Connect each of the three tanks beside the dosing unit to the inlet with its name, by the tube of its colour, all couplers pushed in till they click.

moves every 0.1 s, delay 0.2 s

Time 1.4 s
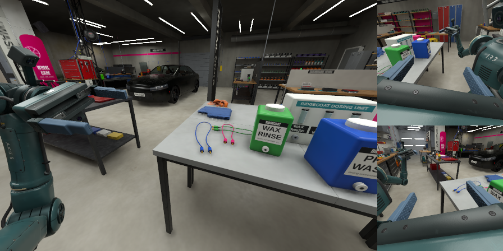C524 R587522287422506563560477577110e624590229 L464518311599507489488528405110e408587299 E512524

hold
E490501
E465503
E431507
E401510
E384511
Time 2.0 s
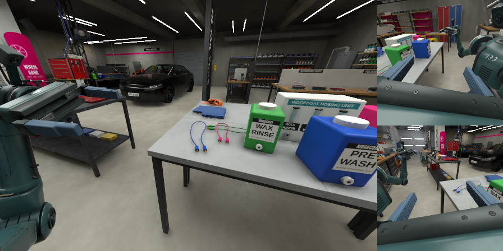C524 R580522296416506554551477583110e623589243 L455518307600507500498528404110e400587288 E506525

E386511
E409509
E443506
hold
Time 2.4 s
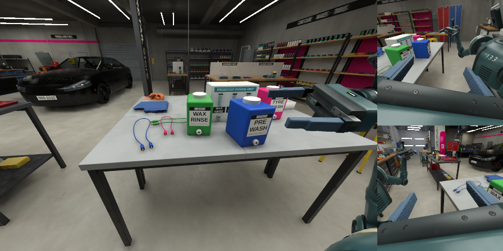C527 R541521323401506510509477597110e604589295 L425517277589507545541528413110e385586236 E480527

hold
hold
hold
hold
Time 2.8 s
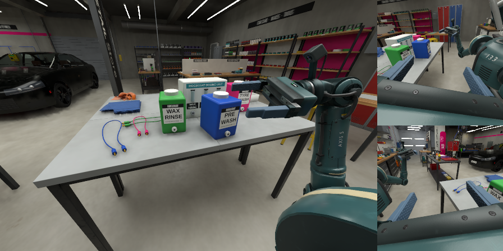C528 R532521327400506501499477597110e597588305 L421516269584507553550528418110e385585224 E474528

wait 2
R500497500e500497500 L500497500e500497500
R500492500e500492500 L500492500e500492500
R500486500e500486500 L500486500e500486500
R500482500e500482500 L500482500e500482500
R500478500e501478501 L500478500e499478500
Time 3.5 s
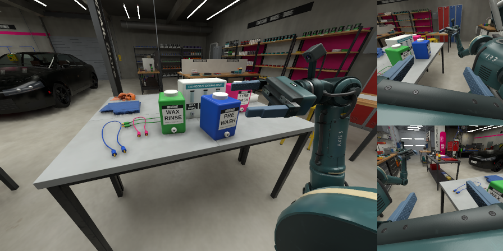C528 R532521327400506501499477597110e598589305 L421516269584507553550528418110e385586224 E474528

R500473500e502474502 L500473500e497474501
R500473500e502474502 L500473500e498474501
R500478500e500478500 L500478500e500478500
R500479500e500479499 L500479500e501479500
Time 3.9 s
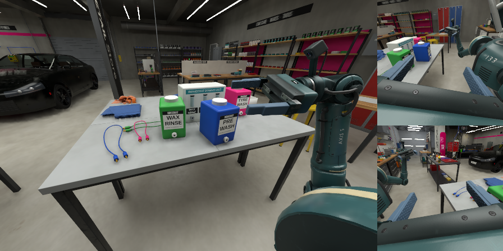C528 R532519327400506501499477597110e598586306 L421515269584508553549528418110e384584225 E474528

R500479500e499479499 L500479500e501479500
R500478500e499479500 L500478500e500478500
R500478500e500478500 L500478500e500478500
R500478500e501478500 L500477500e500478500
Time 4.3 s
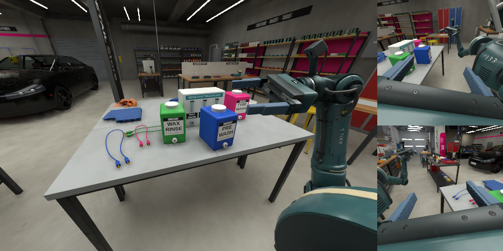C528 R532519327400506501499477597110e598587306 L421515269584507553550528418110e384584225 E474528

R500479500e500479500 L500479500e500479500
R500481500e499481500 L500481500e501481500
R500480500e500480500 L500480500e500480500
R500479500e500479500 L500480500e500479500
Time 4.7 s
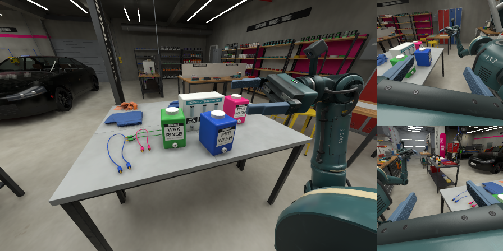C528 R532519327400506501499477597110e598587306 L421515269584507553550528418110e384584225 E474528

R500480500e500480500 L500480500e500480500
R500480500e500480500 L500479500e500480500
R500480500e500480500 L500479500e500479500
R500479500e500479500 L500479500e500479500
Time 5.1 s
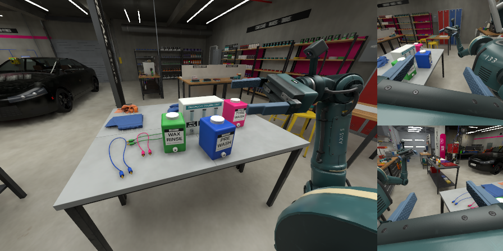C528 R532519327400506501499477597110e598587306 L421515269584507553550528418110e384584225 E474528

R500480500e500480500 L500481500e501480500
R500480500e499480500 L500481500e501481500
R500480500e499480499 L500480500e501480499
R500482500e498482498 L500481500e502481499
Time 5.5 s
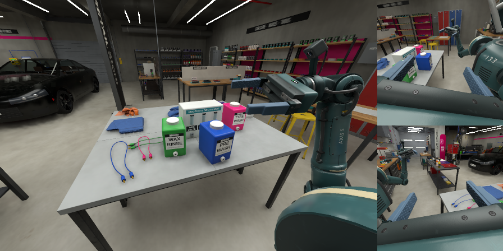C528 R532519327400506501499477597110e598587306 L421515269584507553550528418110e384584225 E474528

R500486500e498486497 L500486500e503485498
R500492500e498492498 L500492500e502492499
hold
hold
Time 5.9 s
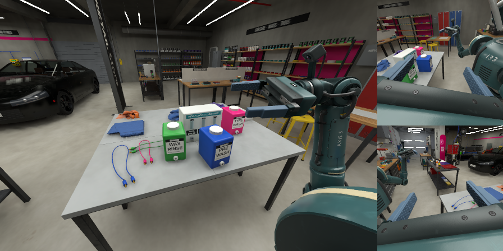C528 R532521327400506501499477597110e597589305 L421517269584507553550528418110e385586224 E474528

hold
B503500500
B511500499
B523500498
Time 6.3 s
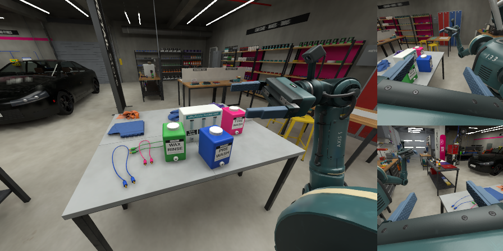C528 R532521327400506501499477597110e597589305 L421517269584507553550528418110e385585225 E474528

B534500496
B544500495
B551500495
B559500495
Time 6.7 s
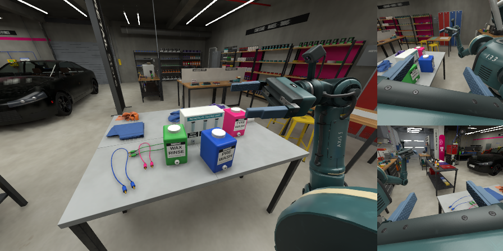C528 R532521327400506501499477597110e597589305 L421517269584507553550528418110e385585224 E474528

B564500494
B568500493
B570500493
B570500493
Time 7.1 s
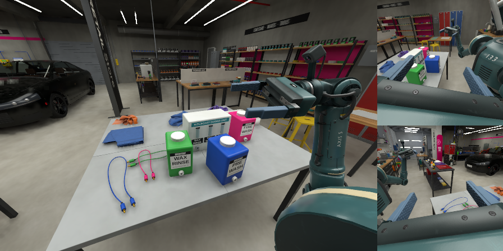C528 R532521327400506501499477597110e599588302 L421517269584507553550528418110e387585221 E474528

B568500493
B566500493
L500500500 B561500494
B555500495
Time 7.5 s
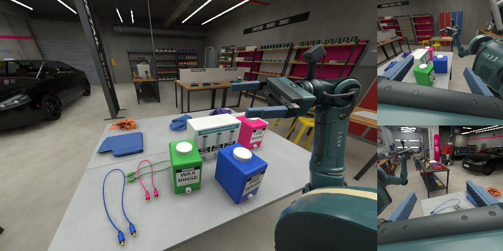C528 R532521327400506501499477597110e597588305 L421517269584507553550528418110e385585224 E474528

B547500495
B538500496
B528500497
B517500498
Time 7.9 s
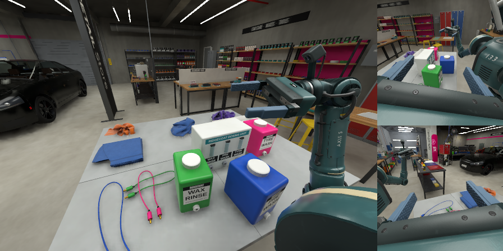C528 R532521327400506501499477597110e598588304 L421517269584507553549528418110e385585224 E474528

hold
hold
hold
hold
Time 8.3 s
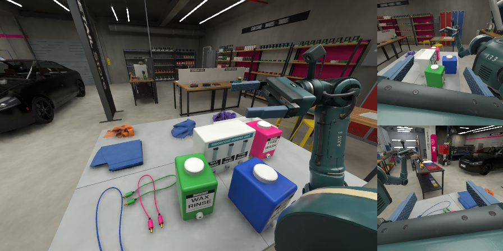C528 R532521327400506501499477597110e597588305 L421517269584507553549528418110e385585225 E474528

hold
hold
hold
E502503
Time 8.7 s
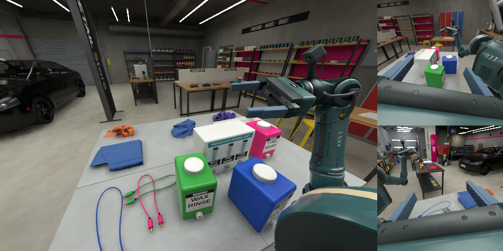C528 R532521327400506501499477597110e597588305 L421517269584507553550528418110e385585224 E474528

E515519
E534541
E547557
E543552
hold
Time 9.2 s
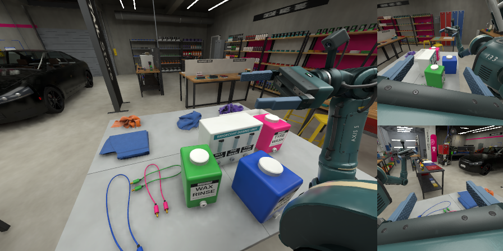C537 R544518323401506514512477597110e606585293 L427513281591507542538528412110e385582241 E481537

hold
hold
hold
hold
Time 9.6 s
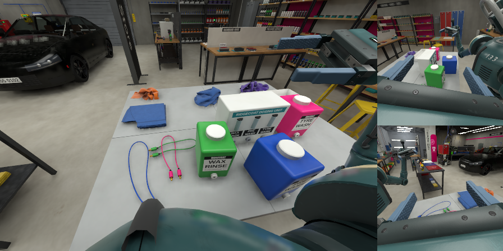C541 R551516321402506520518477596110e610584286 L430512287593507536532528410110e386581250 E485542

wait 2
R494504504500498499491 L507505503500500500497
R488508509499496498480 L515511507500500501489
R485511512498492496500 L526519512499499502500
R484512511497489493485 L535525516497499504490
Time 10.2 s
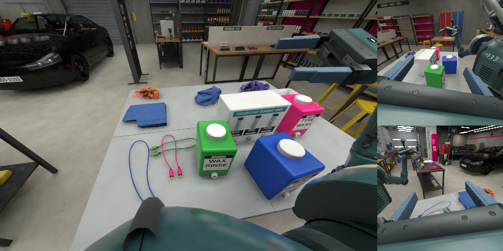C541 R548518323402507517515477596097e610583287 L433514288593508535532528410100e388582250 E485542

R485511509497487492500 L542532518495499507500
R487510508497486492491 L544534519494499509491
R488510507497486492500 L545535520493500511500e507502510
R488510507498486492491 L544536519493502512491e508499515
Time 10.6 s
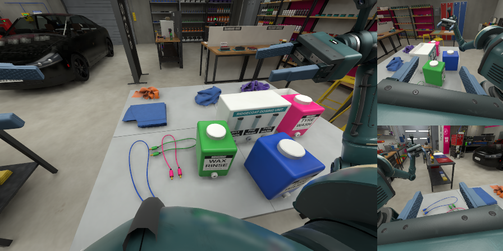C541 R541523327402519496492481598073e611577293 L452528296591520536531525408081e391587250 E485542

R488510508499486492500 L544538519493504513500e510499519
R488510508499487492491 L542540518493505513491
R489510507500487491500 L539542518494507512500
R489510507500486491492 L537545517494508512491
